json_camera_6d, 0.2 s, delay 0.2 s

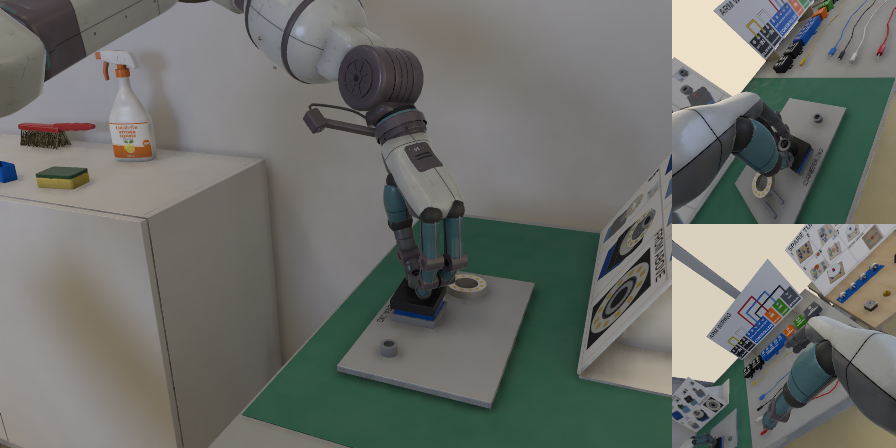R -277 96 124, 66 7 74, 57 59 -56, 119, tips 21 -14 152, 30 130 154, 6 130 155. L 106 62 760, 5 93 37, -49 -30 82, 11, tips 22 -41 152, 34 -77 155, 9 -67 152. Camera 406, -4 -93 -37
{"right": {"position": [-0.277, 0.096, 0.124], "rotation": [0.478, -0.803, -0.357, 0.574, 0.593, -0.565], "gripper": 0.119, "thumb": [0.021, -0.014, 0.152], "index": [0.030, 0.130, 0.154], "middle": [0.006, 0.130, 0.155]}, "left": {"position": [0.106, 0.062, 0.760], "rotation": [-0.871, 0.225, -0.437, -0.489, -0.302, 0.818], "gripper": 0.011, "thumb": [0.022, -0.041, 0.152], "index": [0.034, -0.077, 0.155], "middle": [0.009, -0.067, 0.152]}}

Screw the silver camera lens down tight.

{"right": {"position": [-0.277, 0.096, 0.123], "rotation": [0.479, -0.802, -0.357, 0.573, 0.594, -0.565], "gripper": 0.119, "thumb": [0.021, -0.014, 0.152], "index": [0.030, 0.130, 0.154], "middle": [0.006, 0.130, 0.155]}, "left": {"position": [0.104, 0.064, 0.759], "rotation": [-0.999, 0.022, 0.048, 0.036, -0.370, 0.928], "gripper": 0.000, "thumb": [0.020, -0.049, 0.150], "index": [0.032, -0.068, 0.153], "middle": [0.009, -0.070, 0.154]}}
